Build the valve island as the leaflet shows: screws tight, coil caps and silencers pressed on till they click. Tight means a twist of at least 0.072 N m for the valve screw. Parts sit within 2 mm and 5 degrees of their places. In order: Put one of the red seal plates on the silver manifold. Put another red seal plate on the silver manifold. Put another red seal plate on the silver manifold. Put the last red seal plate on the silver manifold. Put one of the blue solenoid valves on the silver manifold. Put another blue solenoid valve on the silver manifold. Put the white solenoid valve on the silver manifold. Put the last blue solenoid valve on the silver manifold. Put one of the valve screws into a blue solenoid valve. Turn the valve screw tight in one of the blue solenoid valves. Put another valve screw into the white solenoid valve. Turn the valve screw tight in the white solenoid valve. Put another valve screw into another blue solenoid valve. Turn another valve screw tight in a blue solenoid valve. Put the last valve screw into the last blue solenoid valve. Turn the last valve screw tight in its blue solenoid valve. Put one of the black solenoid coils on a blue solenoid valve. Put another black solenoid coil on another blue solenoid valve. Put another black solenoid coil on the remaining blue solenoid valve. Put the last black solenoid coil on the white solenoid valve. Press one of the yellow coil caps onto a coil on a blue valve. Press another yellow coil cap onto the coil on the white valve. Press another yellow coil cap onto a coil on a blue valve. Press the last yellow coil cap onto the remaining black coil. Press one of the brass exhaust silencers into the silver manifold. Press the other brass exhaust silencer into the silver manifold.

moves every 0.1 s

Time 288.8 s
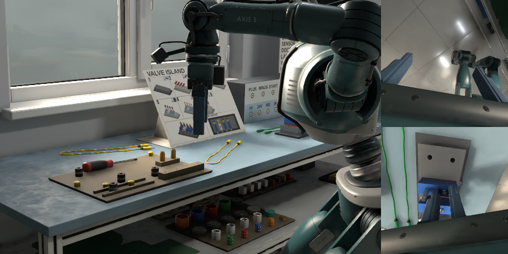C512 R627599801501600501595499469017e636542726 L507556519501600500508500600110e570506480

R500500500500443500500
R500500500500443500500e501501499
R500500500500443500500
R500500500500443500500
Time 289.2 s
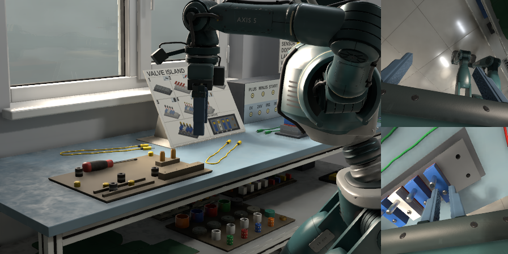C512 R627599801501600501590498544017e636542726 L507557519501600500508500600110e570507480

R500500500500443500500
R500500500500443499500e500502500
R500500500499444499500
R500500500499443500500
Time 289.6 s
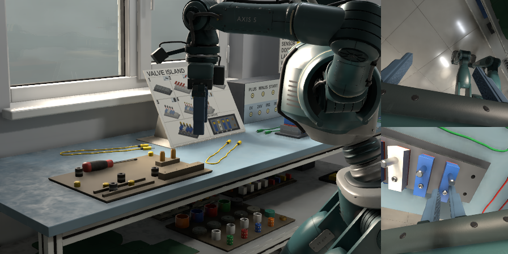C512 R627599801502600501514499599017e636542726 L507556519501600500508500600110e570506480

R500500500500443500500
R500500500500443500500e500502501
R500500500499443500500
R500500500499443500500
